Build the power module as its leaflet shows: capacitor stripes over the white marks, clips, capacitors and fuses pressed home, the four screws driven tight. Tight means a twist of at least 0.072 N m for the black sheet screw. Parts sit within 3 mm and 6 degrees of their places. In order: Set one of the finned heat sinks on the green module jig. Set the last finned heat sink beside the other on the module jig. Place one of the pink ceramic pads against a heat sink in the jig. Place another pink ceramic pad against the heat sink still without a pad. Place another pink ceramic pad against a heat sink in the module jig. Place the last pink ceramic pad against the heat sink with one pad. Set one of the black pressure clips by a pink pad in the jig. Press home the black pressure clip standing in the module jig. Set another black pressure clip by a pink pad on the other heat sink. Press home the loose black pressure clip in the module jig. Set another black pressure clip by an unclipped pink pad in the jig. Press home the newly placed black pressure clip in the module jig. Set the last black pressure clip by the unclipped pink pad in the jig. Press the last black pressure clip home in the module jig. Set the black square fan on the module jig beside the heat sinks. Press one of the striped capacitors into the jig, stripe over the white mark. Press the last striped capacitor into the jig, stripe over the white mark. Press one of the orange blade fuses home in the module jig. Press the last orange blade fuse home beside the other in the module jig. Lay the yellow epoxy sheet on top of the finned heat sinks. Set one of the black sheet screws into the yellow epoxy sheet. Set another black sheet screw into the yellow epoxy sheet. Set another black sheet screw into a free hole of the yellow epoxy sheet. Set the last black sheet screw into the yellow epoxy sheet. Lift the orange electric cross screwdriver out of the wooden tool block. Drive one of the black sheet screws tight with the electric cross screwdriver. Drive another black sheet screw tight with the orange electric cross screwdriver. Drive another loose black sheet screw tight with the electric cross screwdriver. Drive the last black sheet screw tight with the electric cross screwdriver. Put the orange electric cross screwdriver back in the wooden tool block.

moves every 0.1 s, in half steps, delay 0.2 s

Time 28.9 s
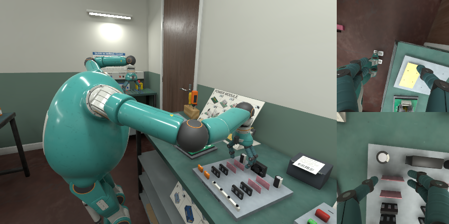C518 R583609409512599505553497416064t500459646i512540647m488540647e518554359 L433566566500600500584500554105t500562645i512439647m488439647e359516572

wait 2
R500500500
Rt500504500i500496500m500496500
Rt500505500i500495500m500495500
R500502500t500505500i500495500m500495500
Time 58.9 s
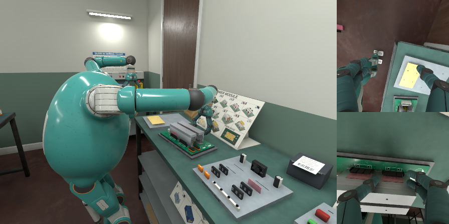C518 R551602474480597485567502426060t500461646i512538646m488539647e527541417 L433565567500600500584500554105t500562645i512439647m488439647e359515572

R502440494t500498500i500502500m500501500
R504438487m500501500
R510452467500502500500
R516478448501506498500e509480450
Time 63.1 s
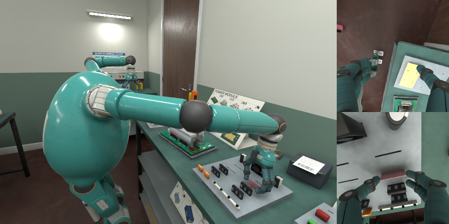C518 R582610375486599493524496403055t500464646i512536646m488536646e519539359 L433565566500600500584500554105t500562645i512439647m488439647e359515572

Ri500496500m500496500
Rt500505499i500494499m500497499
hold
Rt500503500i500495500m500499500
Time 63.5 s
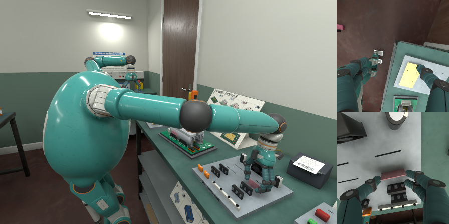C518 R582610375486599493524496403050t500467645i512535647m488532647e519539359 L433565566500600500584500554105t500562645i512439647m488439647e359515572

R500496500t500502500i500496500
R500488500t500501500m500501501
R500486500
R500492500t500501500i500497499m500501500
Rm500501500
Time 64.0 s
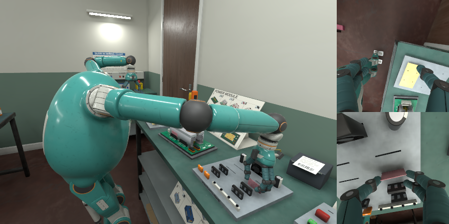C518 R582609375486599493524496403050t500466645i512535647m488531646e519539359 L433565566500600500584500554105t500562645i512439647m488439647e359515572

Rt500501500
hold
R500494500t500502500i500497500
R500482500500498500500i500496500
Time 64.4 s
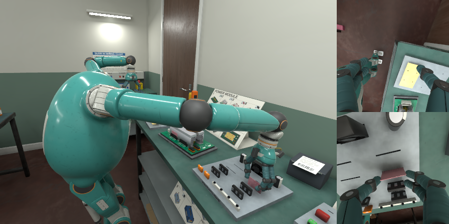C518 R582608375486599493523496403051t500466646i512535647m488532647e519538359 L433565566500600500584500554105t500562645i512439647m488439647e359515572

R496466505
R490450512i500497500
R477452527501498498500
R462466543504498495500
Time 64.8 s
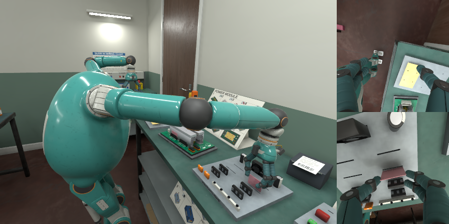C518 R582604376486599493524496403051t500465646i512535647m488532647e519536358 L433565566500600500584500554105t500562645i512439647m488439647e359515572

R447476563504496493500
R434480580505494491500
R425480590507494492500t500501500
R420480593507494492500i500498500
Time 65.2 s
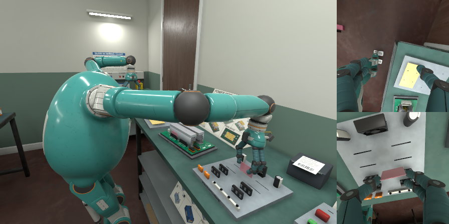C518 R576596383490599494525497403051t500465646i512535647m488532647e514531353 L433565567500600500584500554105t500562645i512439647m488439647e359515572

R420478597507494490500
R420480597507494490500
R420480597507494492500e510488516
R420480597507494492500e517488526
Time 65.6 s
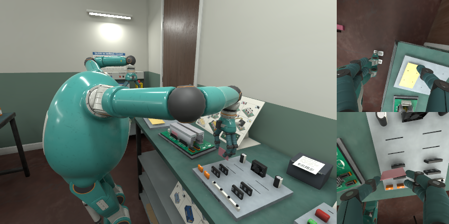C518 R558591406499600499531499405052t500465646i512535647m488532647e511527349 L433565566500600500584500554105t500562645i512439647m488439647e359515572

R419480597507494492500
R420478597507494490500
R424480592505494489500
R428482585505494491500
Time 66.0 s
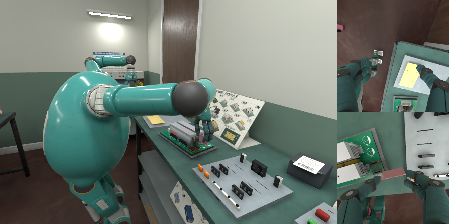C518 R540587428507600504535501406052t500465646i512535647m488532647e515525354 L433565566500600500584500554105t500562645i512439647m488439647e359516572

R440492574506496494500
R450504560504496495500
R466524542503496497500e518508545
R480550523
